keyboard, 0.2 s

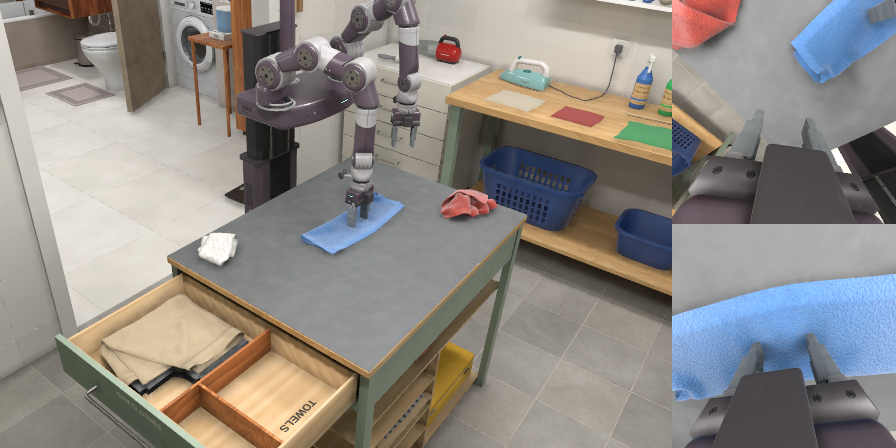R 119 1051 1742, -1 100 0, -61 -1 -79, 62. L 276 868 1976, 0 100 0, -99 0 -11, 56. Base. Camera 1911, 2 52 85, 100 -4 0

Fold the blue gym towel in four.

R> f4
